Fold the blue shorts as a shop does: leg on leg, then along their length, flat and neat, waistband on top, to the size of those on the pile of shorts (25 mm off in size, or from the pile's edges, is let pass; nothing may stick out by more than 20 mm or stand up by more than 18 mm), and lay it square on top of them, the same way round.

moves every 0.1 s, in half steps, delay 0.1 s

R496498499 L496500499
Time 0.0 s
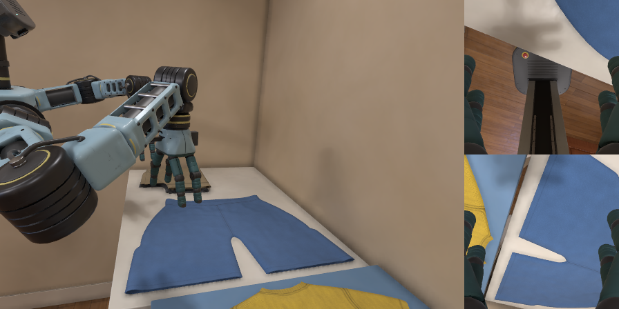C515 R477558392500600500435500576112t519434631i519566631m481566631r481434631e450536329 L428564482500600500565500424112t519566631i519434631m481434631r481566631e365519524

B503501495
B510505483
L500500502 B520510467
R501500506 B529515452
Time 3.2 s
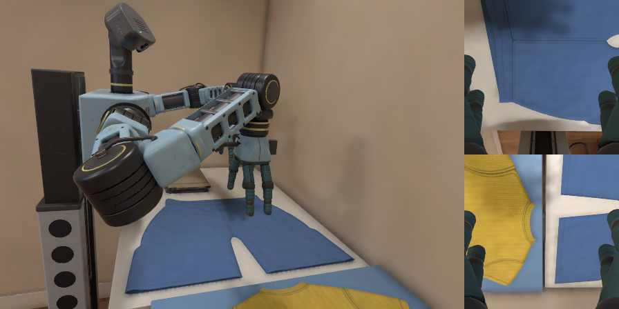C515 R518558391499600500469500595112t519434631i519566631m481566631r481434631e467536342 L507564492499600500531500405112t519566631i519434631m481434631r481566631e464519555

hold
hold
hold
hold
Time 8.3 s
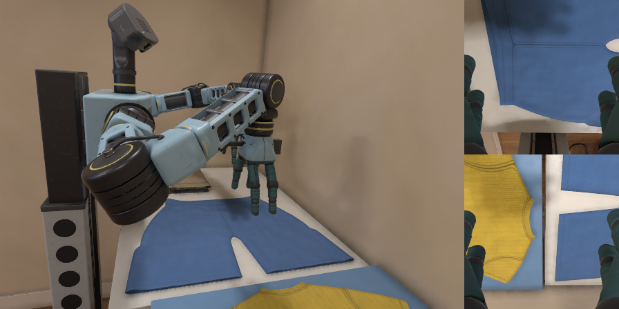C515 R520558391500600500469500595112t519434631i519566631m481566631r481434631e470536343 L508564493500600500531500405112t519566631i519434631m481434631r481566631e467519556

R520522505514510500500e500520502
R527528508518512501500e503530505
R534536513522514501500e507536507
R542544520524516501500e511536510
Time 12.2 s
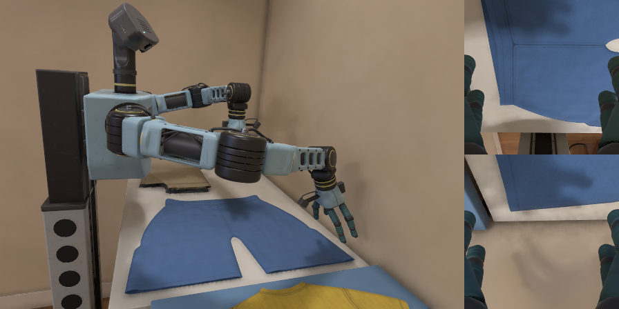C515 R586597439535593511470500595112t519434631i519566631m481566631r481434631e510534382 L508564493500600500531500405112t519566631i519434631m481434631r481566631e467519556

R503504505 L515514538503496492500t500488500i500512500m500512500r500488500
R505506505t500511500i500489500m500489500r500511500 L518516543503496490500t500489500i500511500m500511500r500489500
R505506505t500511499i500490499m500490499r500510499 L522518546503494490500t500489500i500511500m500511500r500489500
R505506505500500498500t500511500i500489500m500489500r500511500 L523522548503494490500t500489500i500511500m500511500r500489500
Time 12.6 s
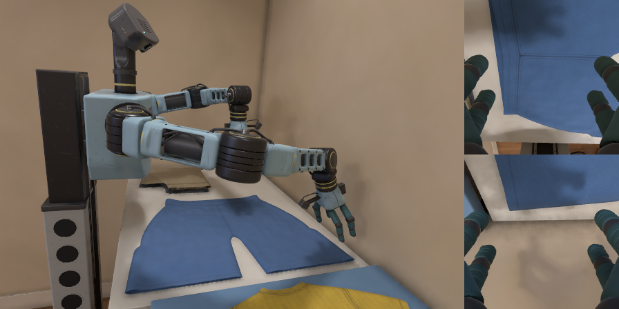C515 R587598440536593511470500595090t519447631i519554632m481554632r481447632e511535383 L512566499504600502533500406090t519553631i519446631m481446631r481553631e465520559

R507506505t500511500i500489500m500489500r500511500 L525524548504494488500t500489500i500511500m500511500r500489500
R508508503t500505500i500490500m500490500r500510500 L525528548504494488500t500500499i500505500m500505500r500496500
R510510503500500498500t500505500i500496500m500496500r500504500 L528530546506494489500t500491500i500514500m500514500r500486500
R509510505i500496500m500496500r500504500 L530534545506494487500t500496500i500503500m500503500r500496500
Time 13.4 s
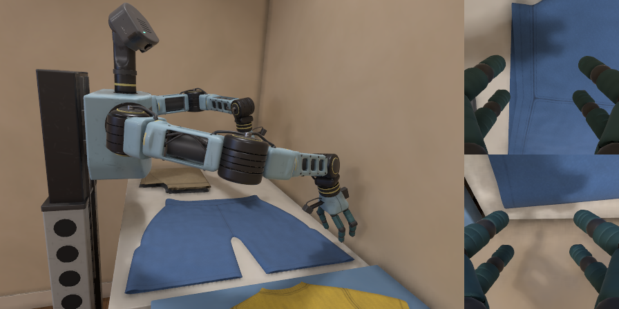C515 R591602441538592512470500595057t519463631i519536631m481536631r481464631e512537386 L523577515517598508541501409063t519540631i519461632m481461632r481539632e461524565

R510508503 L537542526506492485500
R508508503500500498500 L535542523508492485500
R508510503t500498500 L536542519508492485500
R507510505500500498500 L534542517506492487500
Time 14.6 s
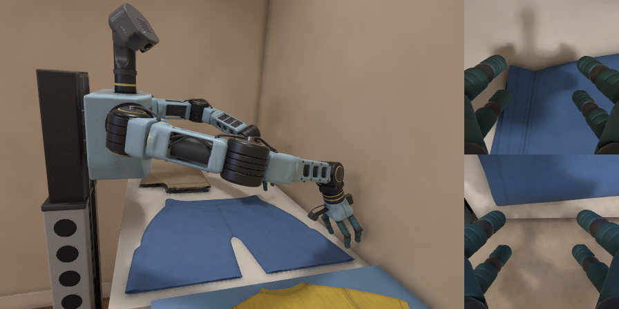C515 R597607443540591512470500595061t519461631i519539631m481539631r481462631e513540392 L541600524535591522553500415062t519539631i519461632m481461632r481539632e464534561

hold
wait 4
L496498499
hold
hold
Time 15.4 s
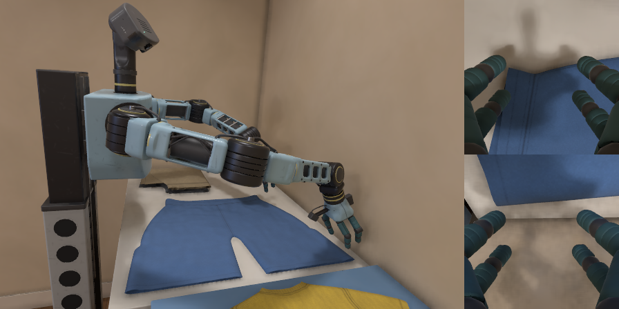C515 R597607443540591512470500595061t519461631i519539631m481539631r481462631e513540393 L542600524536591523554500416062t519539631i519461632m481461632r481539632e465535561

hold
R498502500 L500506502
R498506500 L499514504
R498510502 L501522504
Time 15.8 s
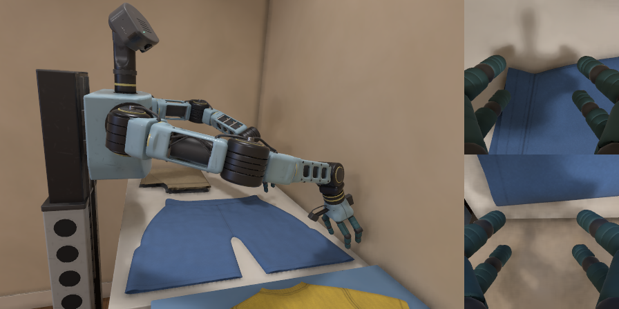C515 R597607443540591512470500595061t519461631i519539631m481539631r481462631e513540393 L542601524536591523554500416062t519539631i519461632m481461632r481539632e465535561

R498512502 L503526505
R500512502 L505530505
R500514500502500498500 L505532505
R500514500 L504532503
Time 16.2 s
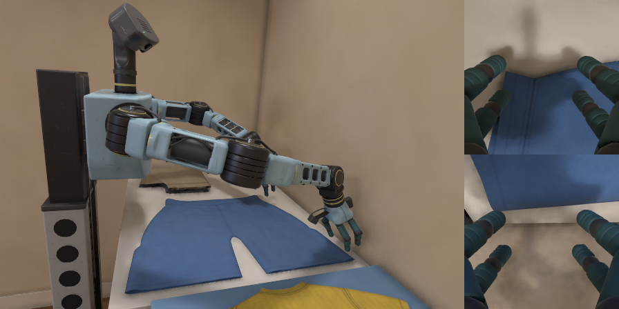C515 R597610443540591512470500595061t519461631i519539631m481539631r481462631e513541394 L543606525535591523554500416062t519539631i519461632m481461632r481539632e465537560

R498514500 L504530503
R498512500500500500500 L504526503
R498508500 L503522505
R498504500 L501514504
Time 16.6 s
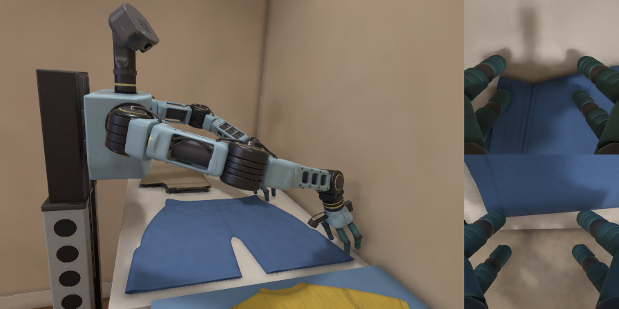C515 R598613443541590513470500595061t519461631i519539631m481539631r481462631e513543394 L544611526535591522554500416062t519539631i519461632m481461632r481539632e466540559

hold
hold
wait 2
R496500501 L498500500
R496504501 L498502500
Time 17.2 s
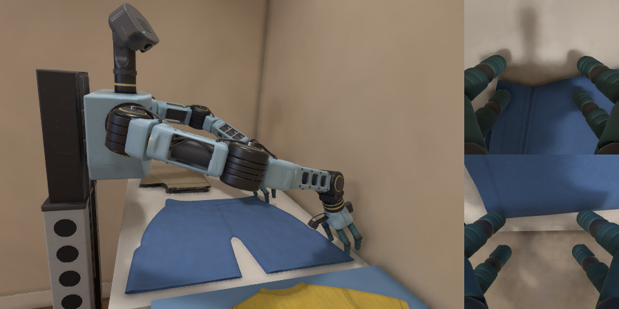C515 R598613443541590513470500595061t519461631i519539631m481539631r481462631e513543395 L544613526536591523554500416062t519539631i519461632m481461632r481539632e466541558

R496506501 L496504499
R498506500 L496504501
R498506500
R498504500
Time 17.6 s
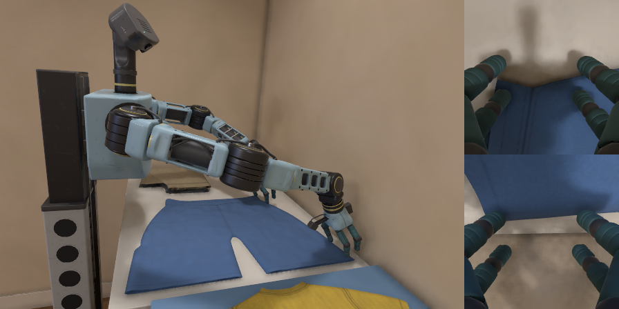C515 R598614443541591513470500595061t519461631i519539631m481539631r481462631e513544395 L544614526536591523554500416062t519539631i519461632m481461632r481539632e466541558

R496504499 L498500500
R496504499 L498502500
R496506499 L498504500
R498506500 L498506500
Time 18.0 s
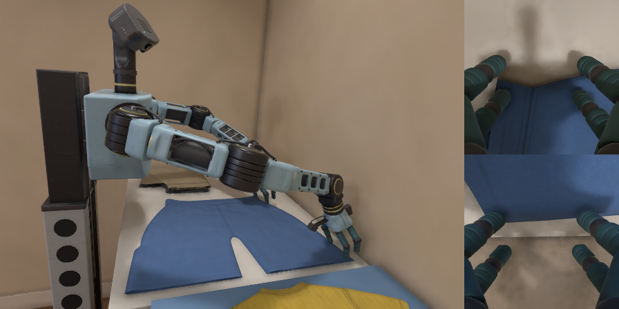C515 R598615443540591513470500595061t519461631i519539631m481539631r481462631e513544396 L544614526536591523554500416062t519539631i519461632m481461632r481539632e466541558

R498506500 L498506500
R498506500
L498502500
hold
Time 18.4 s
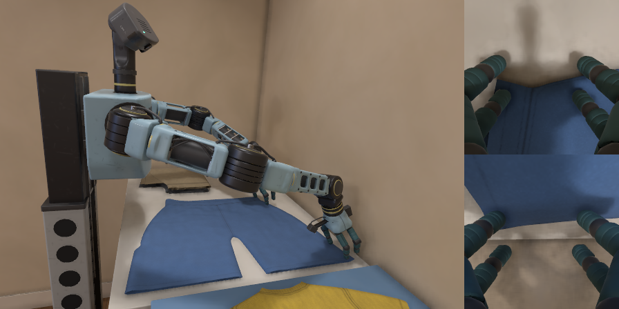C515 R598616443541590513470500595062t518461631i519539631m481539631r481462631e513545396 L544615526536591522554500416062t519539631i519461632m481461632r481539632e466542558

hold
Rt500500501 L500500500
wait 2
L500500500
R498504502t501500500 L500502500
L500504500
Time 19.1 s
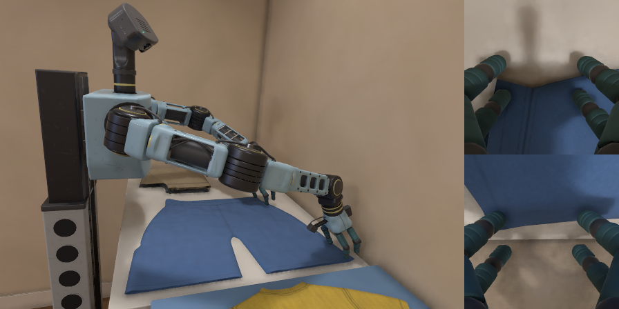C515 R598616443541591512470500595062t518461631i519539631m481539631r481462631e513545397 L544615526536591522554500416062t519539631i519461632m481461632r481539632e466542558

L498506500
L498506500m500500499
Lr500500499
hold
Rt500501500i500499500m500499500r500501500 Lm500501500
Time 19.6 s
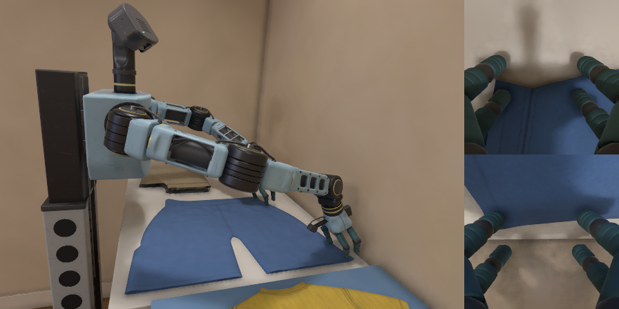C515 R598616443541590512470500595062t519461631i519539631m481539631r481462631e513545397 L544616526536591523554500416062t519539631i519461632m481461631r481539631e466542558

R498504502t500508499i500488499m500488499r500512499 L500504498t500494500i500508499m500509500r500491500
R495504503t500517497i500475495m500475495r500525495 Lt500495500i500504499m500505500r500495500
R495504505t500529493i500458486m500459486r500541486 L501504496t500499500i500501499m500502500r500498500
R495504507t500531490i500457481m500459481r500541481 L503504496t500491499i500514498m500516498r500484498
R497502508t500521494i500473489m500474489r500526489 L503504496t500497500i500503500m500505500r500495500
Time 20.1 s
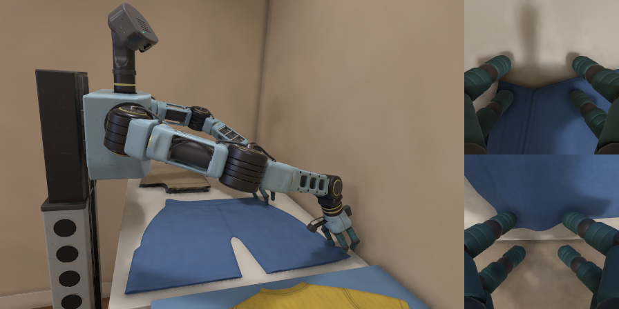C515 R597617444541591513470500595026t518476628i519518628m481517627r481483627e513545397 L544616525536591523553500416053t519535631i519465631m481463631r481536631e467543557

R497500508t500509499i500491498m500490497r500510497 L503504496t500491499i500513499m500514499r500487499
R495498505t500503501i500498501m500497501r500503501 L500502498t500499501i500499501m500501501r500498501
R495500507t500494503i500511505m500510505r500490505 L501504496t500492499i500512498m500512499r500488498
Rt500487504i500521507m500520506r500480506 L501504496t500499501i500499501m500501501r500498501
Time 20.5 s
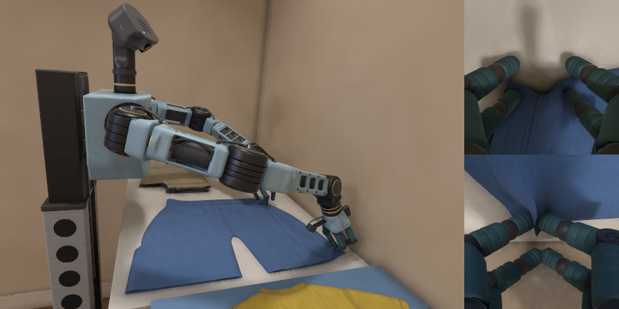C515 R597617445541590513470500595001t518487627i519505624m481506625r481494625e513545397 L545616525535591522553500416037t519528631i519474630m481472630r481529631e467543556

R497500508m500518505r500482505 L503504496t500493498i500511498m500511498r500489498
R497502506t500488503i500518504m500512503r500488503 L503504496t500500501i500498501m500501501r500499501
R497504506t500494502i500510502m500502501r500498501 L503504494t500494498i500509498m500509498r500491498
R497506504t500501500i500498500m500495499r500505499 L503504496t500499501i500498501m500501501r500499501
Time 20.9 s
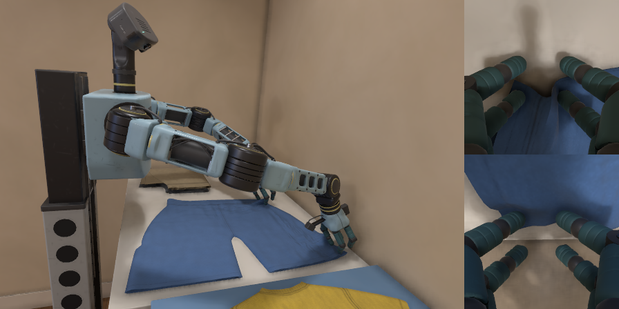C515 R597616446541590513470500595028t518477630i519521630m481523630r481477630e513545398 L545616524535591522553500415027t519523630i519480630m481477630r481523630e468543555

R497506504t500509498i500484496m500484496r500516496 L503504496t500494499i500509498m500509498r500491498
R497506506t500521492i500468486m500469486r500531486 L503504496t500499501i500498501m500502501r500499501
R497504506t501530485i500457473m500460474r500540474 L503504496t500494498i500510497m500511497r500490497
R497502508t501525486i500465475m500467476r500533476 L503504496t500499501i500499501m500501501r500499501
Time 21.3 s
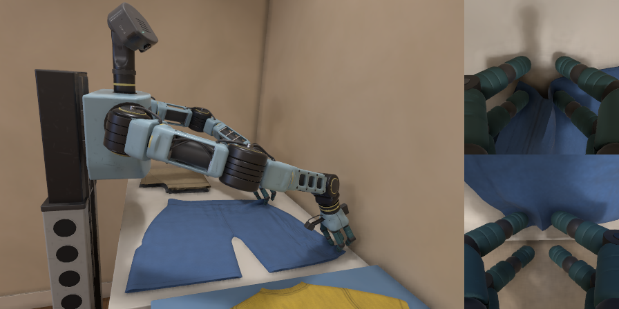C515 R596617447540591513470500595010t518485628i519511627m481510627r481490627e513545398 L546616523535591523553500415019t519519630i519484630m481481630r481518630e468543554

R495500507t500519491i500474483m500475484r500525484 L503504496t500495499i500508498m500508498r500492498
R495502507t500518492i500475484m500476485r500524485 L501502496t500486495i500520491m500521492r500479491
R495504505t500521489i500471480m500473481r500527481 L503504496t500497501i500501502m500501502r500499502
R497504506t500524487i500469476m500470477r500530477 L503502496t500500502m500498503r500502503
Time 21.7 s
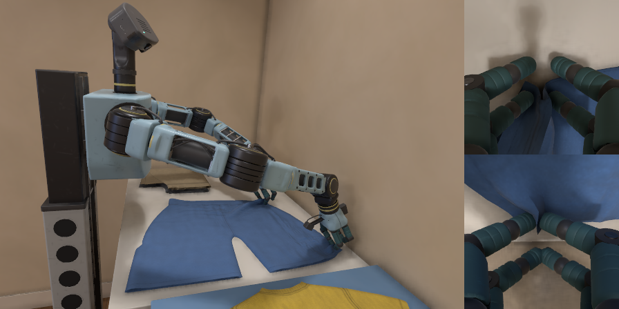C515 R596617448541590513470500595001t518489627i519505626m481505626r481495626e513545398 L546616522535591523553500415006t519513629i519491628m481488628r481510628e469543554

R497504506t501525486i500468475m500469475r500531475 L503502496t500499500i500501501m500505499r500495499
R497504508 L503504496t500485493i500521489m500522489r500477488
R495504507i500467474 L503504496t500497501i500502501m500501501r500498501
R495506507 L503502494i500498503m500495502r500505502
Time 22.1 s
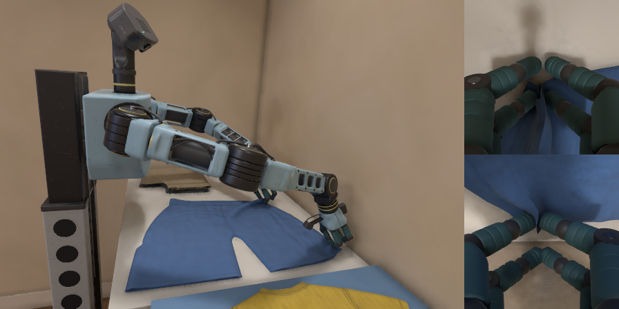C515 R596617448541590513470500595000t518489627i519505626m481505626r481495626e513545399 L547616521535591523554500416000t519508628i519495628m481489629r481508629e469543553

R495506507t500525486m500469475 Lt500500502i500499503
R497504506 Lt500496500i500502501
L500506500t500495500i500504500
Lt500495500i500505500
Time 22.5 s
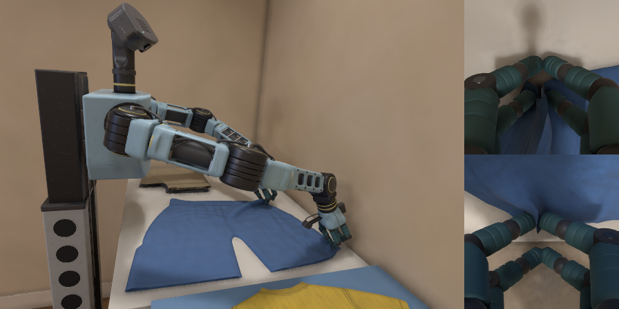C515 R595617449541590513470500595000t518489627i519505626m481505626r481495626e513545399 L547616520536591523553500416000t519508631i519494631m481486630r481511630e470543552

R498506502r500532475 Lt500495500i500506500
L500504500t500495498i500506498m500501500r500498500
Lt500487493i500519489m500515494r500485493
Rm500468475 Lt500476485i500534475m500531483r500470482
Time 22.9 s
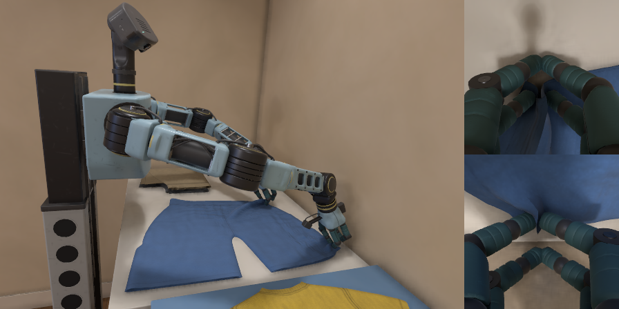C515 R595617450541590513470500595000t518489628i519505626m481505626r481496626e513545400 L548616520535591523553500416000t519506632i519494633m481486630r481510630e470543552

Lt500468476i500544458m500541468r500460467
Lt500468476i500544458m500540468
Rt501526485m500468474r500532474
hold
R498502502 L498502502
R496490499 L496496501500500498500
R492476497 L496490501
R489462494502500498500 L494484501
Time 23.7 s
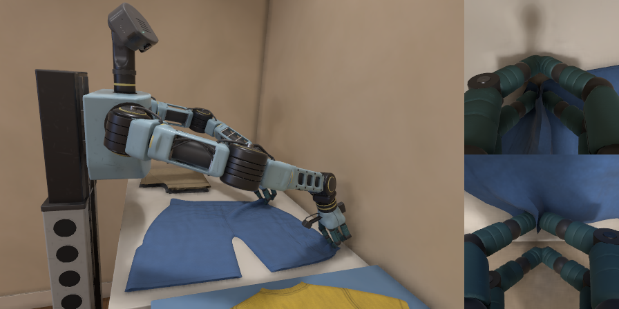C515 R595617450540591513470500595000t518489628i519505626m481505626r481495626e513545399 L548616520536591523553500415000t519503630i519495632m481490629r481507629e470543552

R483452491501500496500i500466473 L492478499503502496500
R481448491 L490476499
R479444491501500496500 L488474498503504496500
R477444491 L488474500
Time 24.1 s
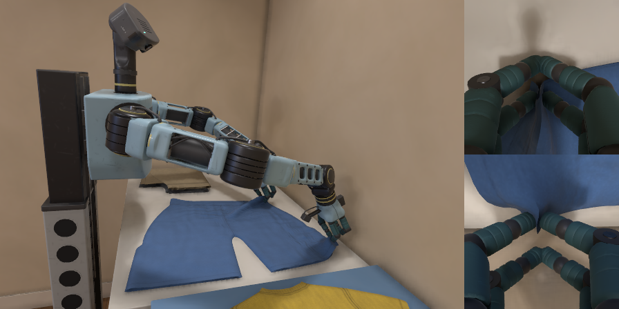C515 R593609449542590513470500595000t518489628i519505627m481505626r481495626e513541393 L547613520537590523553500415000t519503630i519495632m481490629r481507629e469542554

R475442492502500498500 L488474498500502498500
R471440490502500498500 L486472498501502496500
R469440489503500496500 L486472498503504496500
R465438489501500496500 L484470498503504496500
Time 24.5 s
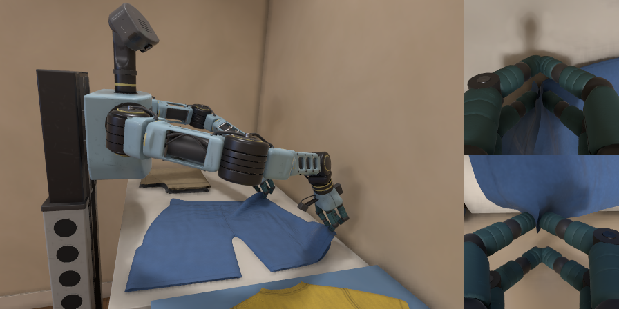C515 R589599447543589514470500595000t518489628i519505627m481505626r481495626e512537386 L545608520539589523551500414000t519503630i519495632m481490629r481507629e468539556

R461438490501500496500 L484470496503504496500
R457438488501500496500 L482470495503506496500
R453438487501500496500 L481472493503506496500
R453438487503500496500 L480472495503506496500
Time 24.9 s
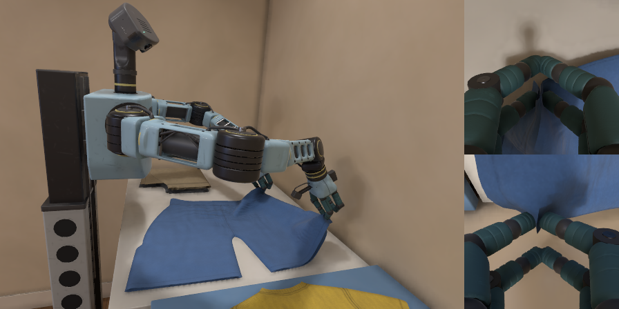C515 R583589445546588515470500595000t518489628i519505627m481505626r481495626e509533378 L543603519542588523549500413000t519503630i519495632m481490629r481507629e466537558

R451440487503500496500 L480470495503504494500
R452442485501500496500e479476467 L480470495503504494500
R452444485501500496500 L479472493503504496500
R452446485501500496500 L479474495503506496500
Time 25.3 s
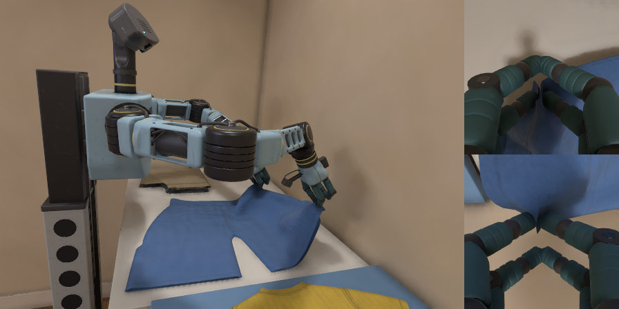C515 R575578442549586516470500595000t518489628i519505627m481505626r481495626e504529371 L540598518546586524546500411000t519503630i519495632m481490629r481507629e465534561

R451448487503500496500 L481474493501506496500
R453450487501500496500 L480476495501506496500
R453452487501500496500 L480476495503504496500
R455456487501500496500 L480478495503504496500
